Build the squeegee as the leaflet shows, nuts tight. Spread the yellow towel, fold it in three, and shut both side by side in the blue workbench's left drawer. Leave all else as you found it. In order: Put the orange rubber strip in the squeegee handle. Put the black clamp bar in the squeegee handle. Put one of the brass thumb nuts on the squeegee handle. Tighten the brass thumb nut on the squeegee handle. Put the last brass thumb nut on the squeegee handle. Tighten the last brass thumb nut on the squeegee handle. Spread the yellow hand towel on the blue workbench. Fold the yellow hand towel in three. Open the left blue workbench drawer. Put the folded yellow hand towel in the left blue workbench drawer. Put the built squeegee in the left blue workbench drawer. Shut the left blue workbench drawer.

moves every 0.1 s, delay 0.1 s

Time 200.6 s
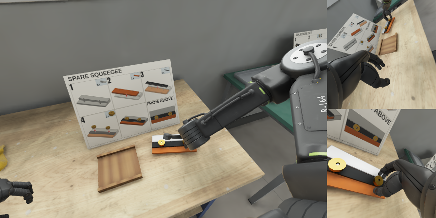C543 R521625332500600500523500597034t511516604i520563605m505562605r492534552l482533547e576537315 L409602268500600500443500418034t512484604i520438605m505438605r492466556l482467550e377559178 E480543

hold
R501500498500498500500
R501499498500493500500r500500501
R501496498500485500500e518503492
R501493498500472500500e540514481
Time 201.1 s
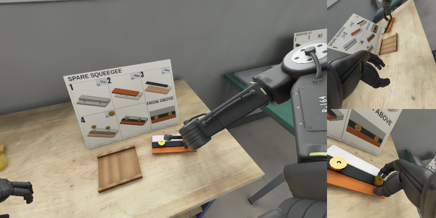C543 R521625331500600500521500598034t512516605i520563605m505563605r492534554l482533549e577537315 L409602268500600500443500418034t512484604i520438605m505438605r492466556l482467550e377559178 E480543

R501491498500455500500e562527466
R502491499500442501500e571535453
R503492500500435501500e565536449
R503495500501434501500e550530455
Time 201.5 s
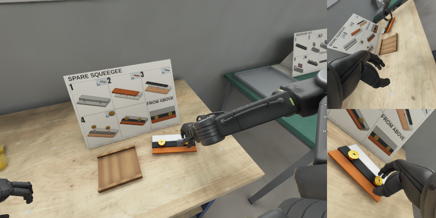C543 R520623331501600498478502598034t512516605i520563605m505563605r492533555l482533550e593543307 L409602268500600500443500418034t512484604i520438605m505438605r492466556l482467550e377559178 E480543

R503500501502436502500e530522468
R501504502502439502500
R501506503501442503500e504508497
R500507502501445503500e495509507
